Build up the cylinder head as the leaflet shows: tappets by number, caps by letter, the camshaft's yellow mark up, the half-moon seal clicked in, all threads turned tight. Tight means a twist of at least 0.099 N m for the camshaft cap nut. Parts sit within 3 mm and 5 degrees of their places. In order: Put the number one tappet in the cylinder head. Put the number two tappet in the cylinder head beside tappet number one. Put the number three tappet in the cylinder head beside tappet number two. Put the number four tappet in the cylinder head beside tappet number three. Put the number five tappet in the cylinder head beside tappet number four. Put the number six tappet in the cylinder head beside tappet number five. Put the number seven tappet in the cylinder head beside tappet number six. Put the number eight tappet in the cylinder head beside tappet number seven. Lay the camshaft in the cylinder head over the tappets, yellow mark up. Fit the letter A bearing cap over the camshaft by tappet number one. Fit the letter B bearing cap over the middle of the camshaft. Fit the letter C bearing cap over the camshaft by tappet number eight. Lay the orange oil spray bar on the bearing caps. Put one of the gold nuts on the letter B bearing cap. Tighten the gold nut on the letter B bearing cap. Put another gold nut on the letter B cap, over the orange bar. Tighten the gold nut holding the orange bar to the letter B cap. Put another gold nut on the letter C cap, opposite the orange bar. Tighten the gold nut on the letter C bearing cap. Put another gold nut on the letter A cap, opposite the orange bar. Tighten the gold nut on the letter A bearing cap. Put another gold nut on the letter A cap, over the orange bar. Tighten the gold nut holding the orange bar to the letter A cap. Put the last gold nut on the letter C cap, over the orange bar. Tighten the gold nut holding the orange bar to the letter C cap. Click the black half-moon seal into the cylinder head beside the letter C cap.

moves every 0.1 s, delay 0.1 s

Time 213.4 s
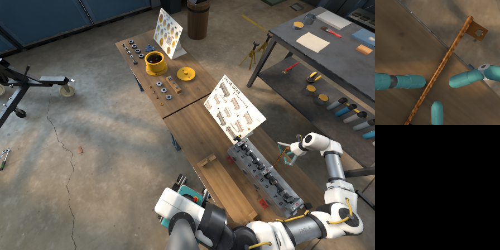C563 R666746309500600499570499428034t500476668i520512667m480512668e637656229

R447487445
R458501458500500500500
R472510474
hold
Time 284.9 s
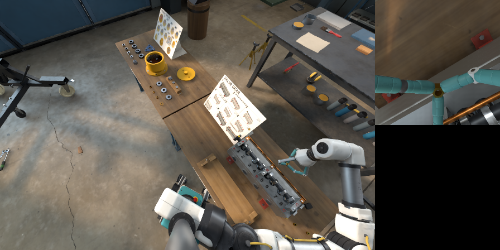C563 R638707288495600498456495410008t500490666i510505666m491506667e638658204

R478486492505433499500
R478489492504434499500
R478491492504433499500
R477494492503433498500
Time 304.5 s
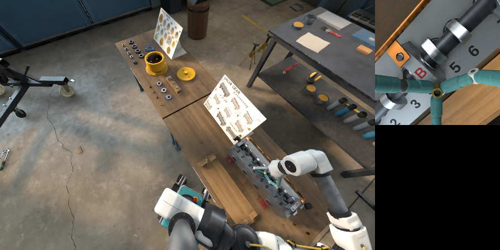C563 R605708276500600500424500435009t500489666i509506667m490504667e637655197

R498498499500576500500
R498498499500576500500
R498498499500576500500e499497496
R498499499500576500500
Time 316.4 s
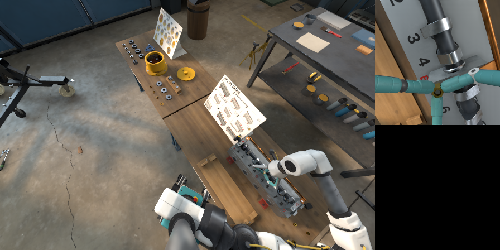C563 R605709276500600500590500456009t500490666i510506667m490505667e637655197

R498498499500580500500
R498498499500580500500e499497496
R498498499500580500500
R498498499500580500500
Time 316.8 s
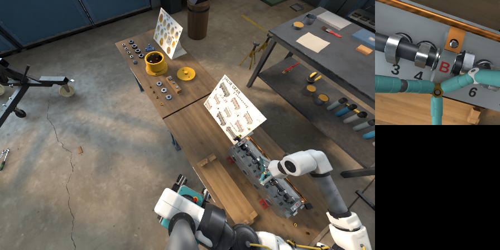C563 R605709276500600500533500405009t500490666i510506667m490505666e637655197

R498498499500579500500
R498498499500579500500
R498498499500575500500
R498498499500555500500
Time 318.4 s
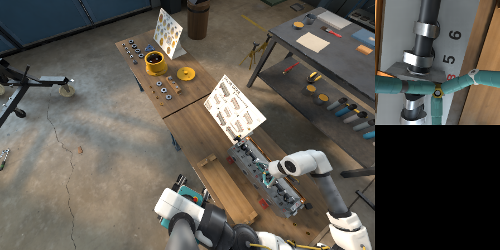C563 R605709276500600500402500480008t500491665i508507666m490505666e637655196

R498497499500525499500
R498497499500525499500
R498497499500525500500
R498497499500524500500i479484483m526490483
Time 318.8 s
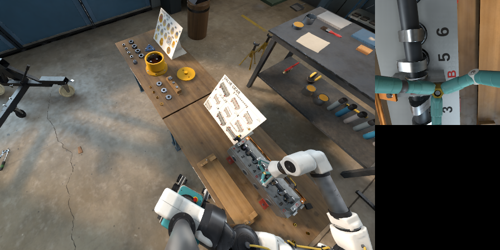C563 R605709276500600500400500508008t500491665i508506666m490505666e637655196

R498497499500524500500
R498497499500525499500
R498497499500525499500
R498497499500525499500
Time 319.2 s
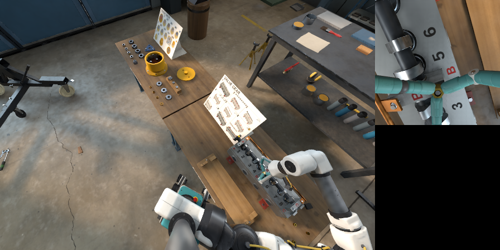C563 R605709276500600500405499532008t500491665i509506666m490505666e637655196

R498497499500524500500
R498497499500525500500
R498497500500525500500
R498497499500525499500i479483482m526491482
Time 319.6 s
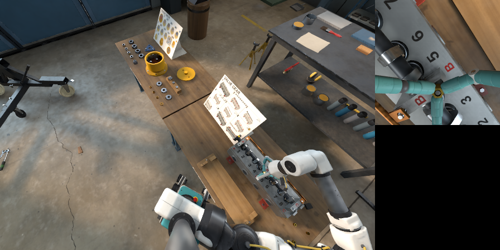C563 R604709276499600500420499560008t500491665i509506666m490505666e637655196

R498497499500525499500
R498497499500525499500
R498497499500523500500
R497497499500517500500
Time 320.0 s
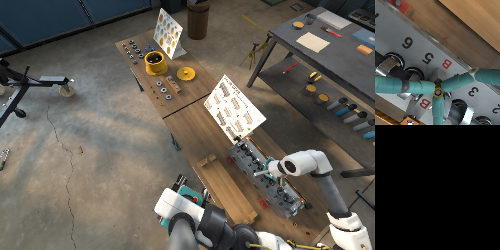C563 R605709276500600500440500580009t500491665i511505666m491507666e637655196

R497497499i475485482m525488482
hold
hold
hold
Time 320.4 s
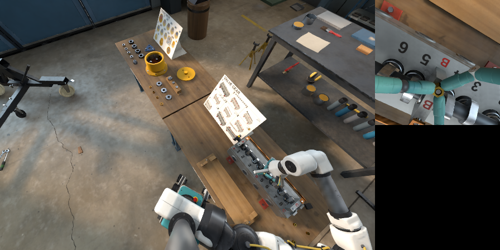C563 R604709276499600501449499586009t500491665i512505667m492507666e636655196

R497496499500494499500t500513492i480489487m519490487
R497496499500486499500t500505497i492496496m507496496e499496498
R497495499500465499500t500499500i500500501m500500501
R497496499500445499500t500499500i501500500m499501500
R497496499500430499500t500498500i502500500
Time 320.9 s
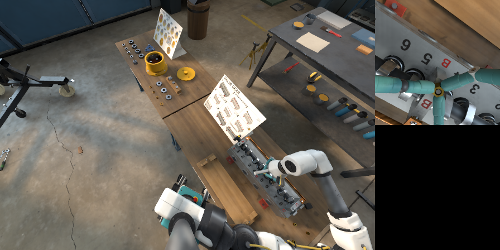C563 R604709277499600500438499579010t500490666i511505667m491507667e636655196

R498498499500423499500t500498499i503501500m499501499
R498499500500421499500t500497499m498502499
R499499500500425499500i502501500
R499499500500446499500
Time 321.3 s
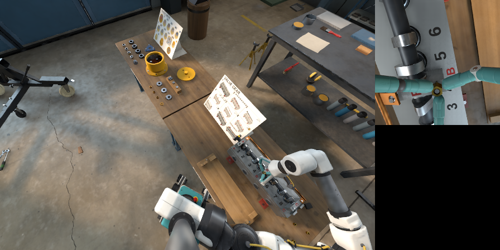C563 R605708277500600500402500520015t500487666i514506667m489508667e637655197

R499499500500470500500t500499501i500501500m498500500
Ri500501500
Rt500499502i500502500m498499501
Rt500499501
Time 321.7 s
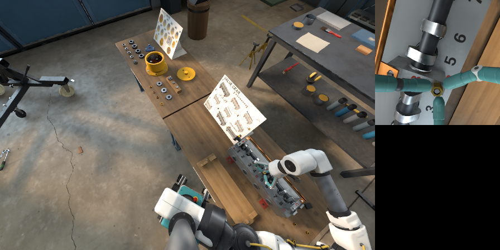C563 R605708277500600500407500463019t500485666i515507668m487509667e637656197

Ri500501500
Rt500505500i495498500m504497500
R498500500501502500500t500505500
R498500500501507500500t500505500m504497500
R498500500500514500500t500499500i496497500m504497500e500496493
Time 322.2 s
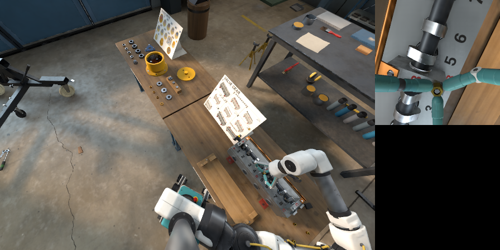C563 R605708277500600500407500462015t500487667i512507668m488507668e637656197

R498500499500520500500t500499500i499499500m504497500
R499499499500524500500t500508495i491495494m509495494
R499499499500525500500t500517489i483491487m517491487
R499499499500525500500t500523484i475487481m523486480
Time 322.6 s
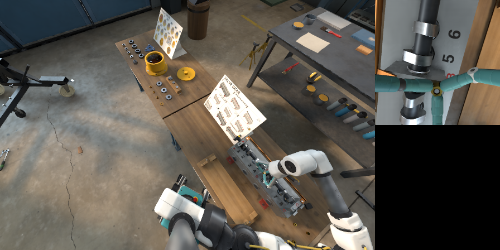C563 R605708276500600501402500480010t500488667i510505667m491505668e637654196

R499499499500525500500t500521486
R498498499500525500500t500520487
R498498499500522499500t500519487m523484481
R498498499500518499500
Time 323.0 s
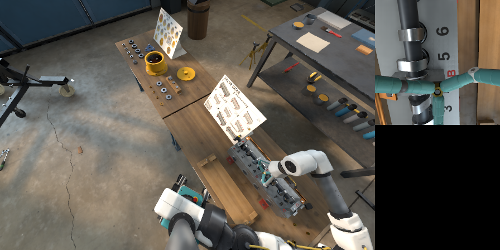C563 R605708276499600500400499508009t500490665i510505667m491507667e637654196

R498499499500497500500
hold
hold
hold
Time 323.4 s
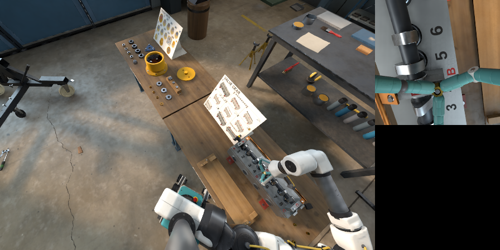C563 R605708276499600500401499517009t500490665i511505667m491507667e637655196

Rt500519488i474488482
Rt500515491i480491487m518487486
Rt500505497i492496496m507495496
Rt500499500i500500501m500500501
Rt500499500i501500500m499500500
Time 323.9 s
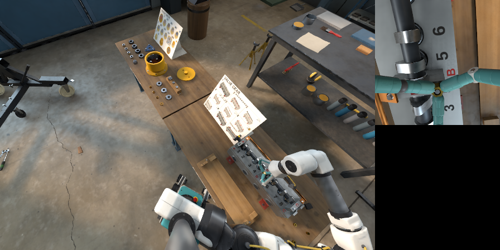C563 R605708276499600500401499512009t500490666i510505667m491506667e637655196

Rt500498500i502501500m498501500
Ri502502500m498501500
Rt500495500i505504500m494503500
R499498500t500493500i505504500m494503500
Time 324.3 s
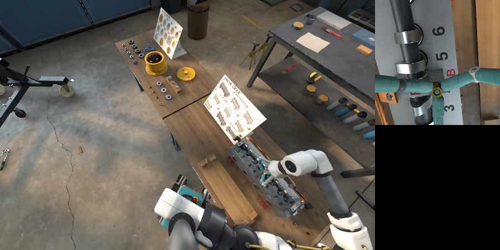C563 R604708276499600500401499512014t500487666i512506667m489507668e637655196

Rt500493501m495502500
Rt500498501
R499496500
R499485498
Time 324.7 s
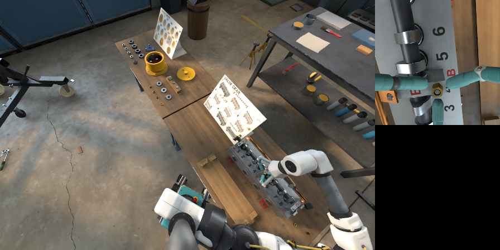C563 R605708276499600500401499512027t500479667i517509667m483510668e637655196

R503474493500501500500
R515473476500503500500
R529479456501507500500
R541487438501512500500
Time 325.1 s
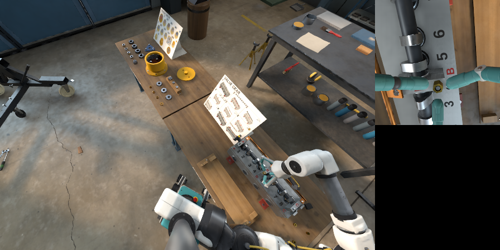C563 R606703274499600500401499513026t500481667i517510667m483510668e637653194

R548492428501518501500
R550494426501523501500e455487408
R551495426501526501500
R550498426502528501500
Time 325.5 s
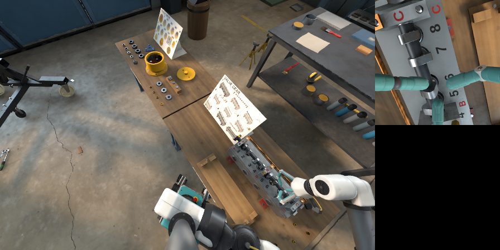C563 R621699254498600502404498530026t500481667i517510667m483510668e626649167

R549502426502530502500
R546516430501531502500e451494448
R541531438501530502500e457497459
R530553456501528502500e469500473
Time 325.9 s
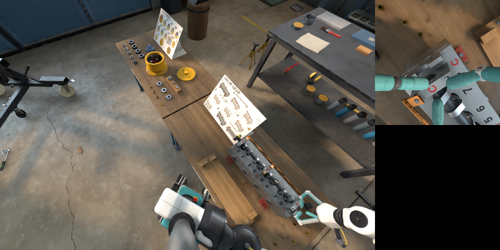C563 R637701231497600505419495559026t500481667i517510667m483510668e609646145

R518570474501526502500e480502483
R508581488500522501500e492504493
R502582496500517501500e500506499
R500572499500510500500e505506503
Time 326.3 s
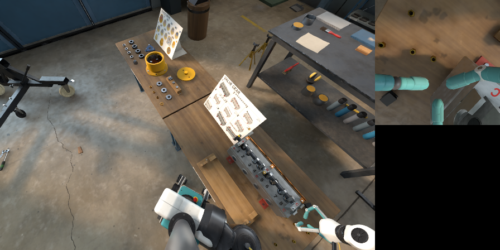C563 R645720219496600507441492580026t500481667i517510667m483510668e601646138

R499558499
R498536500
hold
hold
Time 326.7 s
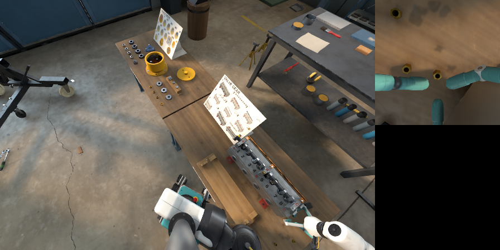C563 R645742219496600507448492585026t500481667i517510667m483510668e603647140

hold
R499499500
hold
R500505501t500501500i498499500m502499499e504497502
R500517502500501500500t500507497i492495496m508495496
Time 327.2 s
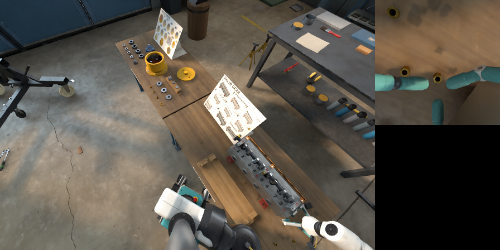C563 R645743219496600507448492585026t500481667i517510667m483510668e603647140

R500527503t500502499i498499499m502498499
R499533503t500507497i492495496m508495496
R499526503500500500500t500498502i503502502m497502502
R499515502i503502502
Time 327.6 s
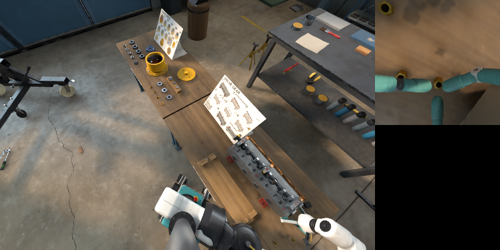C563 R646752220496600507449492585015t500485665i512507665m488507665e606648143

Ri505503503m495503503
Ri505504505
Ri505504507
Ri506505508
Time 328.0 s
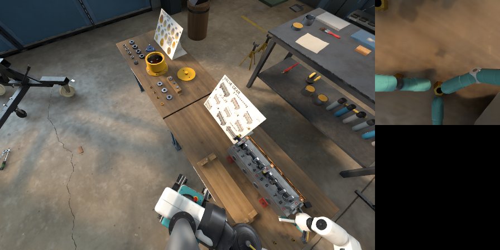C563 R646755221496600508448491585018t500484667i511506662m485509667e608649144

R498502500t500502500i503503507m502499500
Rt500504500i500501505m504498500
Rt500505500i499500505
Rt500504500m504497500
